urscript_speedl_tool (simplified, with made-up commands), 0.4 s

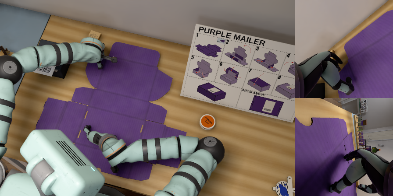R -179 1333 434, 14 84 53, -95 -3 29, 81, tips 12 -9 103, 18 88 104, 3 90 105. L -189 1321 726, 0 98 -17, 0 -17 -98, 30, tips 13 -10 91, 13 -69 91, 5 -37 62. Base. Camera 1346, -1 92 39, 100 1 0

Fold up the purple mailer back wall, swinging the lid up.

right: speedl(in_tool([-0.001, 0.000, 0.001, 0.00, 0.00, 0.00]), a=5)
right: rq_move(34)
right: set_thumb([0.000, 0.000, 0.000])
right: set_index([0.000, 0.000, 0.000])
right: set_middle([0.000, 0.000, 0.000])
left: speedl(in_tool([-0.002, -0.006, 0.052, -0.01, 0.00, 0.00]), a=5)
left: rq_move(159)
left: set_thumb([0.000, 0.000, 0.000])
left: set_index([0.000, 0.000, 0.000])
left: set_middle([0.000, 0.000, 0.000])
set_base([0.000, 0.000, 0.000])
